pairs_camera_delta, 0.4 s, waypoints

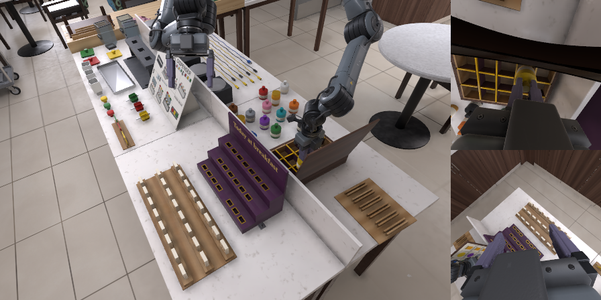R -93 -180 739, -1 99 12, -99 -2 10, 94. L 300 21 1034, 6 67 74, -87 39 -29, 16. Base. Camera 922, -6 -68 -73

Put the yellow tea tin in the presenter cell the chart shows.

R: position x=+0 y=+0 z=+0 | L: position x=+1 y=+10 z=+12 rotation rx=+0.0 ry=+0.0 rz=+0.1 grip=-16
